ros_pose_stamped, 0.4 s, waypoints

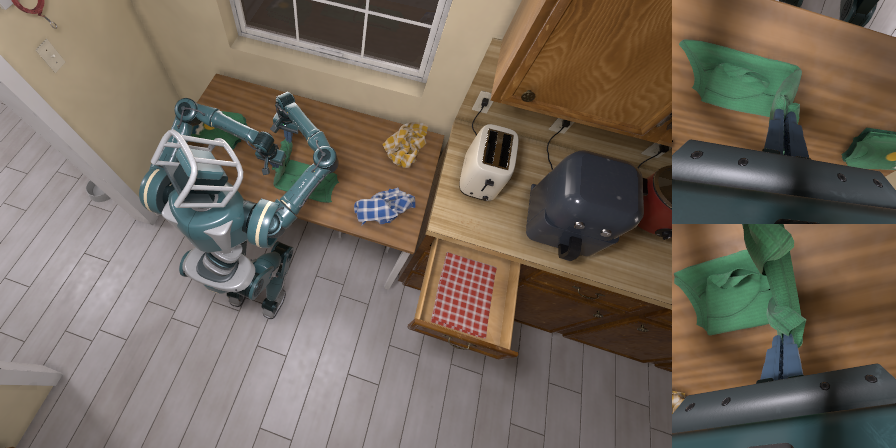R 497 -109 988, -9 0 -100, 1 100 0, 2. L 353 -107 989, 21 0 -98, 0 100 0, 4. Base. Camera -404 -601 2278, 41 12 -91, 32 -95 2
right_pose: {position: {x: 0.4969, y: -0.1094, z: 0.9883}, orientation: {x: -0.005, y: -0.999, z: -0.001, w: 0.044}}
right_gripper: {position: 0.0020}
left_pose: {position: {x: 0.3533, y: -0.1067, z: 0.9885}, orientation: {x: 0.000, y: 0.995, z: -0.002, w: 0.104}}
left_gripper: {position: 0.0038}
base: {forward: 0.0000, left: 0.0000, turn_left: 0.000}

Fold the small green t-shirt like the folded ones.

right_pose: {position: {x: 0.4968, y: -0.1094, z: 0.9883}, orientation: {x: -0.005, y: -0.999, z: -0.001, w: 0.043}}
right_gripper: {position: 0.0000}
left_pose: {position: {x: 0.3532, y: -0.1070, z: 0.9885}, orientation: {x: 0.000, y: 0.995, z: -0.001, w: 0.103}}
left_gripper: {position: 0.0059}
base: {forward: 0.0000, left: -0.0188, turn_left: -0.002}
